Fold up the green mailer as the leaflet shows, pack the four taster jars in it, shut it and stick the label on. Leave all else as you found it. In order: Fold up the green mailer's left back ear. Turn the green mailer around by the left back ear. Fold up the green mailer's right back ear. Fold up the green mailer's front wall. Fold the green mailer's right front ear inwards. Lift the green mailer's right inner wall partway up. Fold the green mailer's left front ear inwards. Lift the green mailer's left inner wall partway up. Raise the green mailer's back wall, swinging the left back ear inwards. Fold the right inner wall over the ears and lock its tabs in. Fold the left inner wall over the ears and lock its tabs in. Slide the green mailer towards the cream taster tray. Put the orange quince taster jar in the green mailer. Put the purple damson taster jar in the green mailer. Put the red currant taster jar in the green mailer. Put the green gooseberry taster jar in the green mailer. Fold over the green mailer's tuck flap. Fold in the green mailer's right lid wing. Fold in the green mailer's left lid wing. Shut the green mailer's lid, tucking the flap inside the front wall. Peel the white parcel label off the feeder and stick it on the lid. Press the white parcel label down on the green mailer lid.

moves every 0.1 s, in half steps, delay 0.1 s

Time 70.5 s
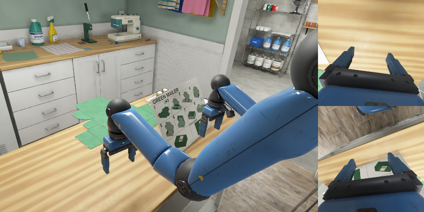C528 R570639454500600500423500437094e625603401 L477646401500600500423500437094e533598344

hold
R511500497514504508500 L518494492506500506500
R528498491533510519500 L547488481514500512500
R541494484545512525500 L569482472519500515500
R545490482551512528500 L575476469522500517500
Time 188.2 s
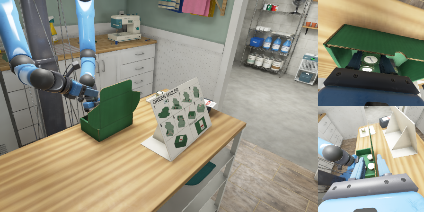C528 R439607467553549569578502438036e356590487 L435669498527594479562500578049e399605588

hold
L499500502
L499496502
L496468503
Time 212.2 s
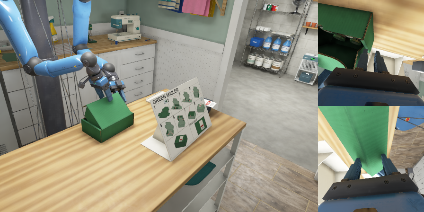C528 R442639514531594515421516560060e350603521 L462654533543561433576515563022e375604624

R503514499476500468500 L521516471489526503500
R503516499472500464495 L508516486
R501518498468500459500 L499512497
R501518498467500456500
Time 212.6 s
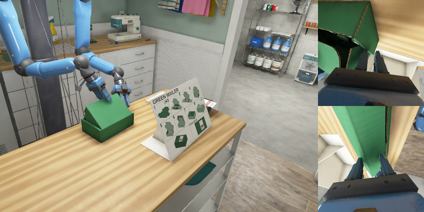C528 R442642514553585498429546554048e335606525 L466656527532556424584521550022e382606615

R504518497465500455500
R502520497465500455496
R497522501473500462500
R495522504482500474500
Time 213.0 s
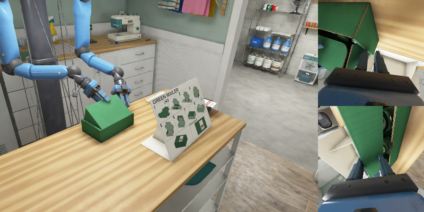C528 R442646514577560480449578538045e318607527 L466656528532556424584521550022e382606615

R494522506491500488500
R492522507499500497509
R493520505512500516500 L496500503
R493516505526500535517 L496488507
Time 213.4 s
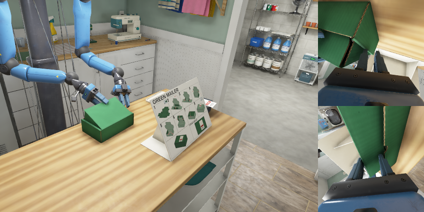C528 R440651516581554477455582534045e313607527 L466656528532556424584521550022e382606615

R489514508532500541500 L501468519
R481518514533500544507 L504454534502500501500
R481516514532500541500 L494458531516494504500
R482512515530500537500 L481468521532486509500
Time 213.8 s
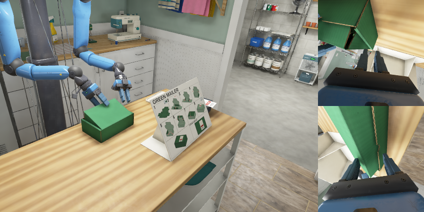C528 R437653518561579492434556550068e320607527 L466649533531559425583521551022e379606616

R483516514524498532500 L477472517540480511500
R487520511519498524500 L479474518542478512500
R492524507510500515500 L479472518542478510500
R495524504503500506503 L479472518541478509500
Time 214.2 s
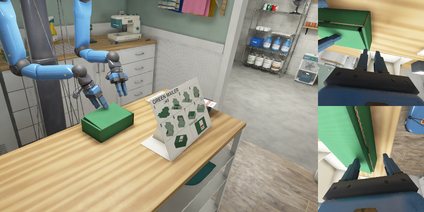C528 R434657520543590506425533557068e329607526 L461643537535580451573509568022e381606618

R497522501 L484480512528484507500
R500518500 L493492505
R500512500
hold
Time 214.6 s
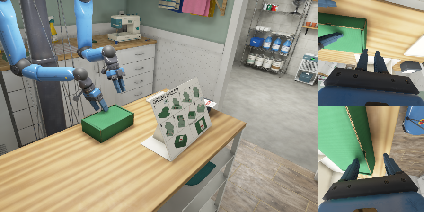C528 R434660521542590506424532557071e330607526 L458639539536588469566500575022e386607616

hold
R500506500
hold
hold
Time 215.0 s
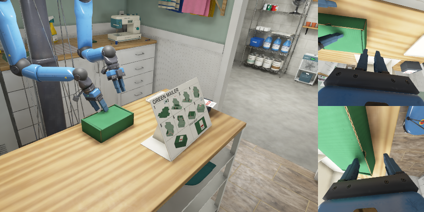C528 R434661521543590506424532557071e329607526 L458639539535588469566500575022e386607616

hold
R500502500
R500486500
R497468494503506502500
R474460460508536502500
R445464426514568503500
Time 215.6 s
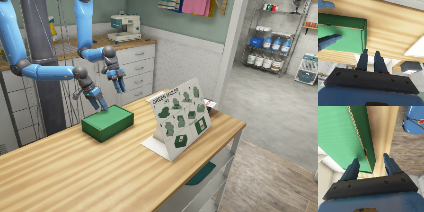C528 R434657520542591506425531559071e329607526 L459639539535588469566500575022e386607616

R433470412517584503500
R432470409516586500500
R435470408515586494500
R435470408514586492500
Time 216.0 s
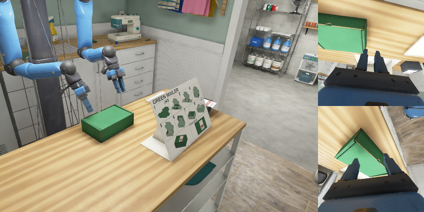C528 R420650502540591493470520593071e320607527 L458639539535588469567500575022e386607616

R434470410515584490500
R432468409514586487500
R432468409513586485500
R438470415510578483500
